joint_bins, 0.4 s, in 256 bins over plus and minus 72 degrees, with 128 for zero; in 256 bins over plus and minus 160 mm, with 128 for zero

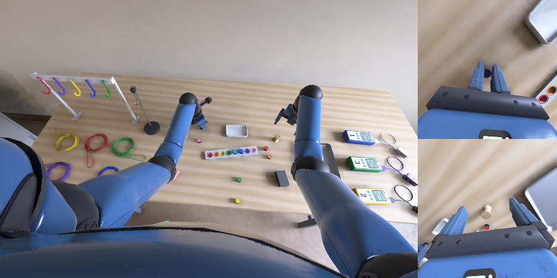R joints 5 40 57 2 -95 -161, 668 -261 82, 4 4 -100, -41 -91 -5, 94. L joints -2 27 67 12 -83 133, 641 151 23, 19 -21 -96, -75 -67 0, 20. Torso joints 693. Camera 97 13 803, 51 10 -85, 19 -98 0

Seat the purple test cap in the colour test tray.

128 128 128 128 128 128 255 118 124 145 126 117 136 0 128
